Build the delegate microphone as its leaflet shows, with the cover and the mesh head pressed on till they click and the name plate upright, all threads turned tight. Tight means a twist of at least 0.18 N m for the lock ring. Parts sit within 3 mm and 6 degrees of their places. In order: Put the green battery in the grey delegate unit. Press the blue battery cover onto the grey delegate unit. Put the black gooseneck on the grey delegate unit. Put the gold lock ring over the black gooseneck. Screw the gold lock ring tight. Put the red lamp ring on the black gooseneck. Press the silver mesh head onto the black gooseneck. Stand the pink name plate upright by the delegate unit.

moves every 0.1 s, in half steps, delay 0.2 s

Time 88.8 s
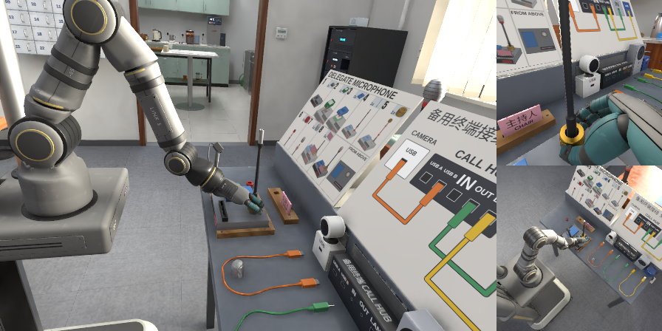C525 R509600411556571543560501420026t513521604i520559605m506560605e429500404

R495502512500606502500
R497502512500608502500
R499502512500608502500
R501500512500608502500t503512498i499493499m499493498
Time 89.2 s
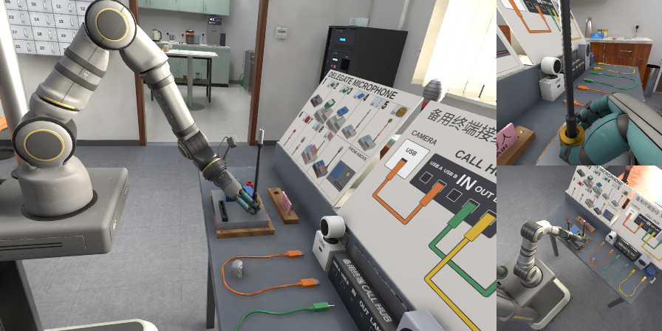C525 R509600411570571508511501401026t512520604i520559605m506559605e434505413

R503500512500608502500
R503500512500606502500
R506500510500604502500
R506500508500594500500
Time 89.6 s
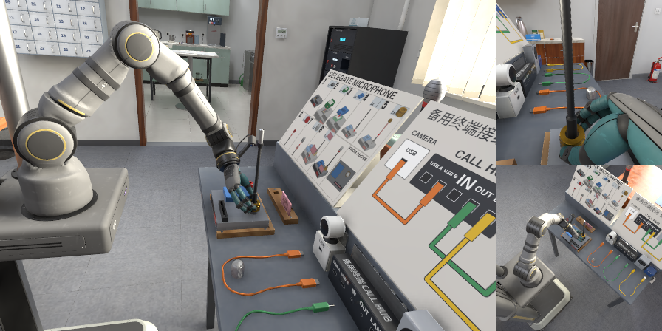C525 R509600411564571470457500410026t513520605i520558606m505559605e443516420

R508500506500576500500
R506500502500552500500
R504500500500530500500
hold
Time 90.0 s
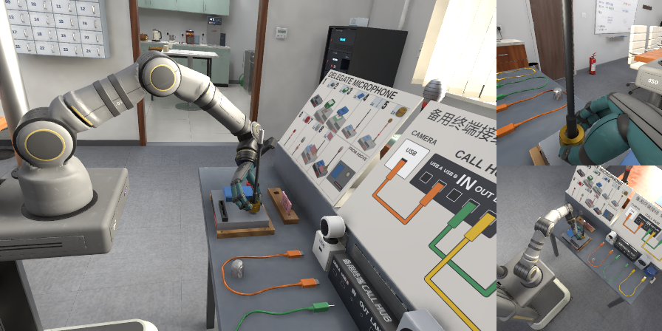C525 R510600412542571444420500439026t513520605i520559606m505559605e452530422

hold
hold
hold
hold
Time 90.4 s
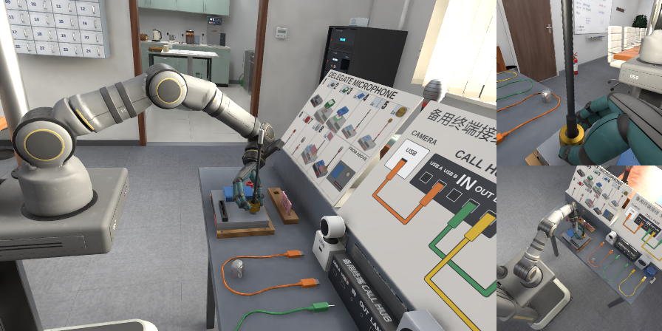C525 R510600412537571440415500447026t513520605i520559606m505559605e453532422

hold
hold
R502500498
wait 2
R502500496500498498500t501509498i499494499m500495499
R502500496500496498500t500504499i500498499m500498499
R500500496500490500500t500499500i500501500m500501500
R500500498500482500500m500501500
R496500496500466500500t501498500i500502500m500502500
R494500496502444500500t500498500i500503500m500502500
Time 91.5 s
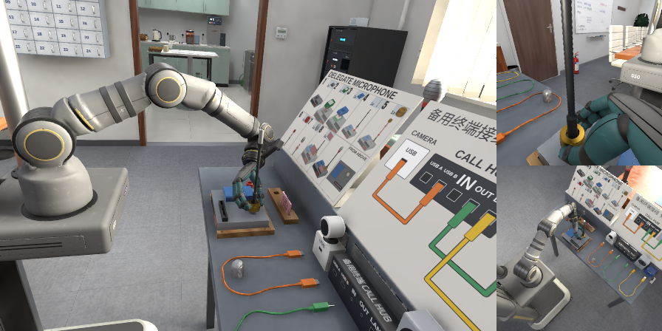C525 R510600412539571441417500445029t513519605i520560606m505560605e452531422

R490500494502418500500t500494500i500505500m500505500
R488500493502396502500t500494500i500506500m500506500
R486502491502380502500i500504500m500504500
R485504489502372502500t500498500m500501500
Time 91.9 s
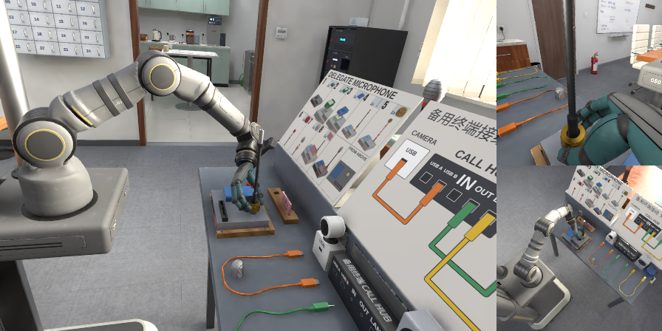C525 R510600411554571455436501423036t513515605i520564606m505564605e446519420

R485504487502368504500
R487506487502368504500
R487506487502376504500
R491506486500388504500
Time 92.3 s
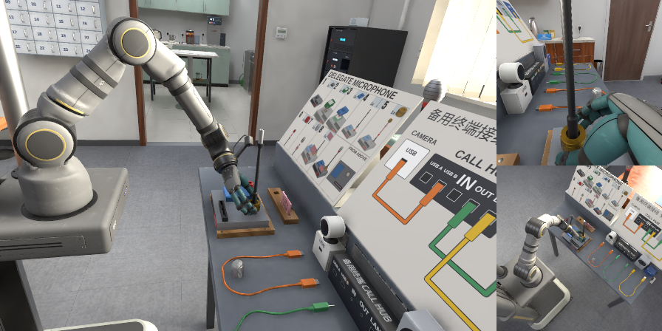C525 R510600411571571498496501400042t513512605i520567606m505566605e434505414

R493506486500398504500i500499500
R499504486500404502500
R503502484502406502500
R505500486502406500500
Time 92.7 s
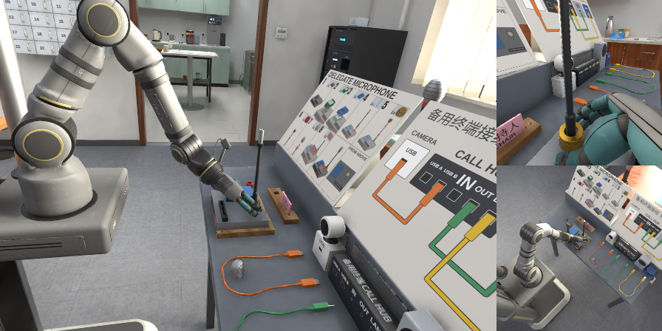C525 R509601411560571537552501415042t513512605i520566606m505566605e429500404

R507500486502406502500
R509502488502404500500
R511502489502400502500
R514500491502394502500
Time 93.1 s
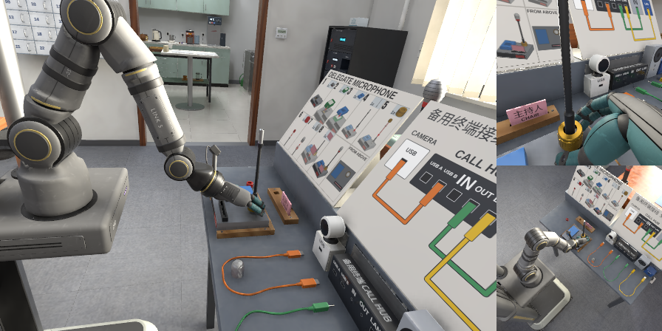C525 R509601410535572560586501448041t513512605i520566606m505566605e432501392

R516500495502386502500
R516498497502378500500
R516500499502374500500
R514500503502380500500
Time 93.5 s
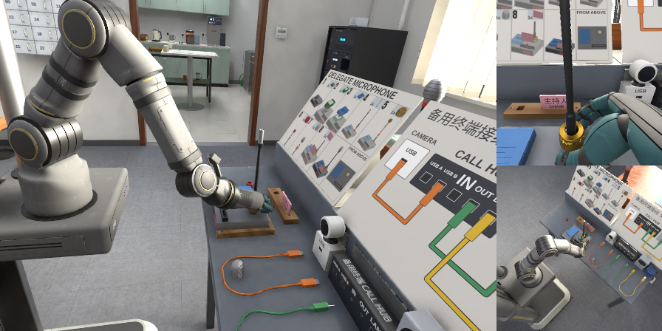C525 R510600410500571570600501500041t513512605i520566606m505566605e439507382

R512500503502392502500
R506500504500416502500
R504500502500440502500
R502500502500464500500
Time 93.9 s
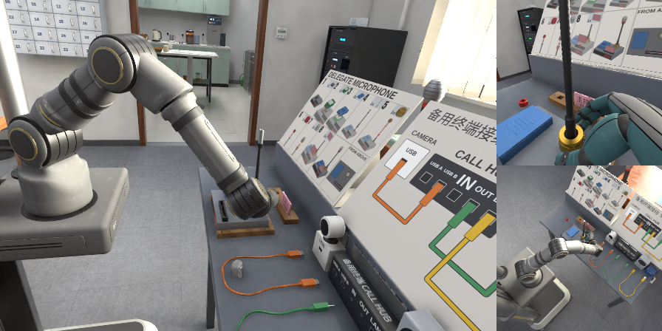C525 R511600410460571558582499557041t513512605i520566606m505566605e452521380

hold
hold
hold
hold
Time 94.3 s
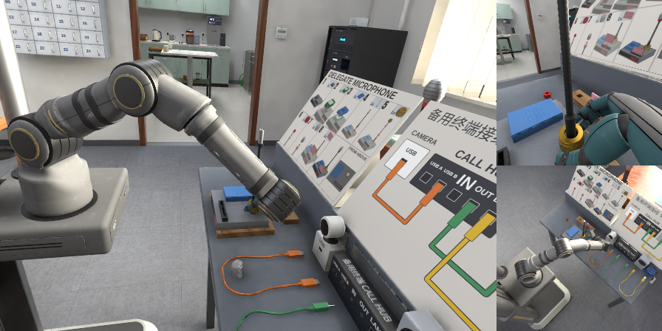C525 R511600410449571549569500573041t513512605i520566606m505566605e455526381

hold
hold
hold
R500498502
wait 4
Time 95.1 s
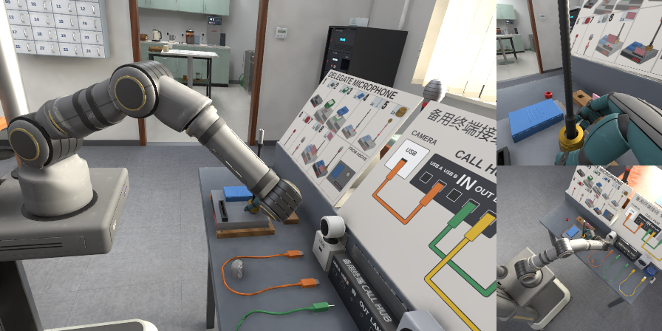C525 R511600411448571549568500573041t513512605i520566606m505566605e455526381

R498502498t500504500i500495500m500496500
R498502498500502500500t500505500i500494500m500495500
Rt500505500i500494500
Rt500505500i500494500m500495500
R498500498500502500500t500505500i500494500m500495500
R500500500500504500500t499505500i500498500m500495500
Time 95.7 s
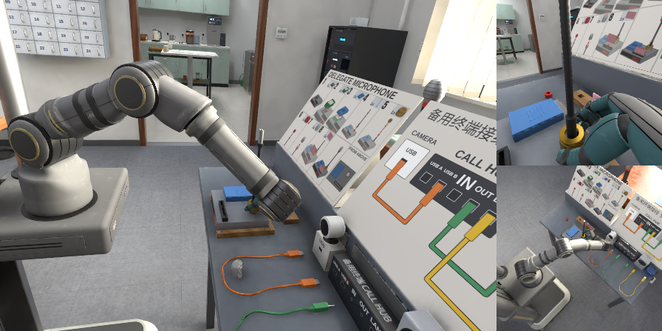C525 R511600410449571549569500572031t513517605i520560606m505561605e455526381

Rt500502499i499497499m500499500
R500500498500504500500t500507499i499495499m500498499
R498500498500508500500t501511497i499492498m500496498
R498500496498516500500t501513497m500495498
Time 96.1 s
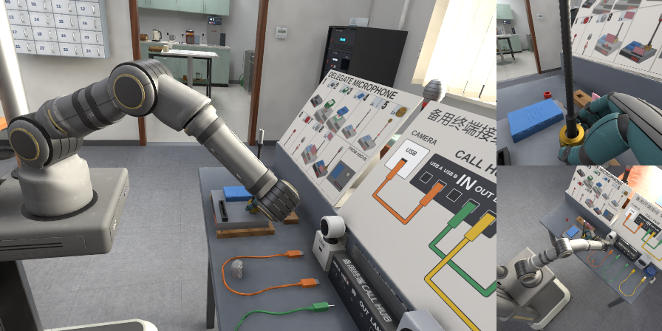C525 R511600411450571550570500571028t513518605i520558606m505559606e455525381

R494500494498536502500t501513497i499491498m500493498e471460489
R492500492498558502500
R490500490498578502500
R486502491498592502500
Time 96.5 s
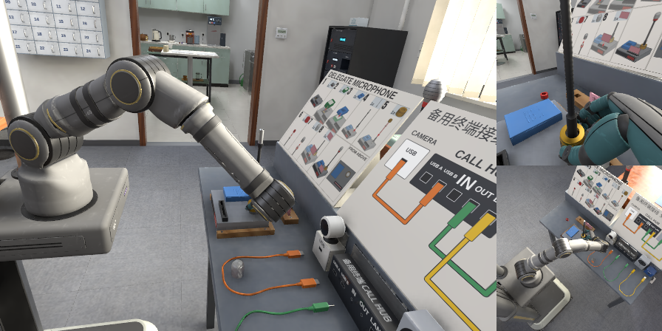C525 R511600410455571554577500564025t513520604i521557606m505559605e451521380

R484502491498600502500
R484504493498606502500
R482504493498606502500
R482504495498606502500
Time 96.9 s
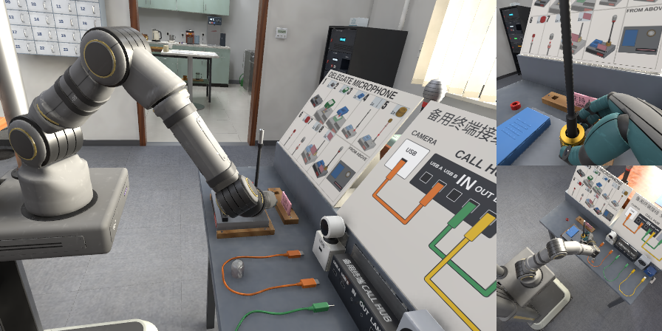C525 R510600410483571569597500523025t513520604i521557606m505559605e441509380

R482504497498604502500
R482502499498602502500
R482502501498600502500
R482502503498598502500
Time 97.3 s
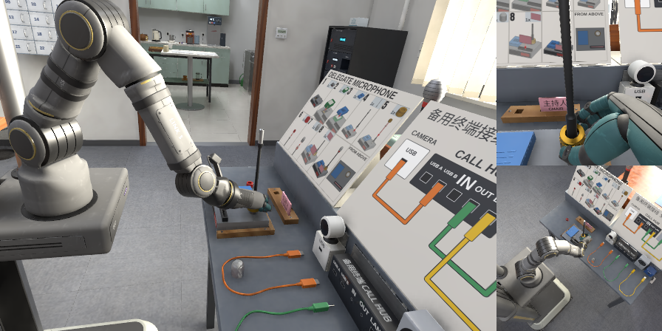C525 R510600410521570568595500470025t513520605i521557606m505558605e433502387

R484502507498598502500
R484502509498598502500
R487502511498598504500
R487502511498602504500
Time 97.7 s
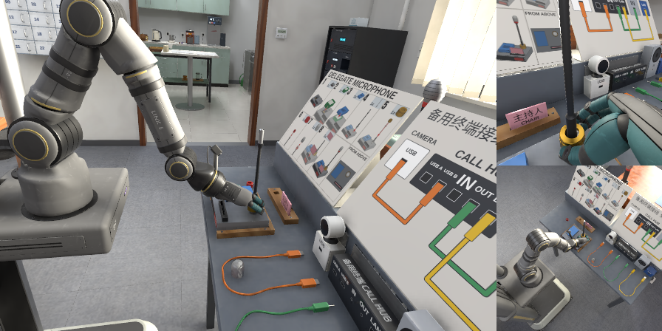C525 R510600410551570549569500428026t513520605i521557606m505559605e430500400

R489502513500604504500
R491502512500606502500t503513497
R493502514500608502500
R495502514498608502500
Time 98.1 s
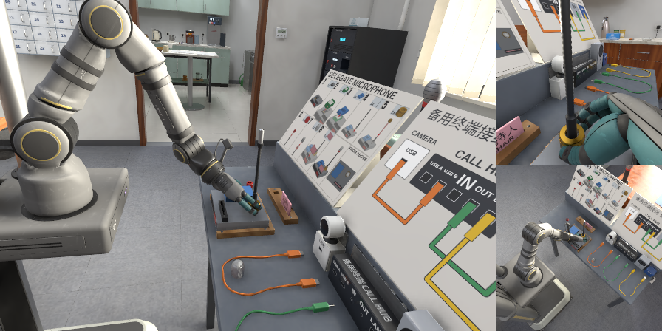C525 R509600411568571518525500403025t513520605i521557606m505558605e433503410

R499502514500608502500
R501502514500606502500
R503500512500604502500
R505500512500602502500
